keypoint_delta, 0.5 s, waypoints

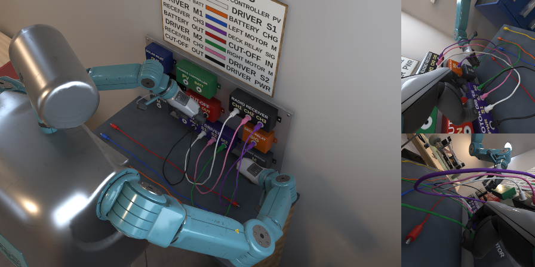R 139 1231 933, -10 86 50, -67 -43 61, 0, tips 17 36 107, 19 53 108, 6 44 67. L -24 1107 1051, 16 94 29, -89 1 45, 10, tips 17 -29 106, 18 -65 108, 7 -44 74. Base. Camera 1308, 0 74 67, 100 0 0

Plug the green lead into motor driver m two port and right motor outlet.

R502500503501501500501501500t501503498i500498499m500500500 L505491518486499505496501505t500500499i499500500m500500500 B500500500
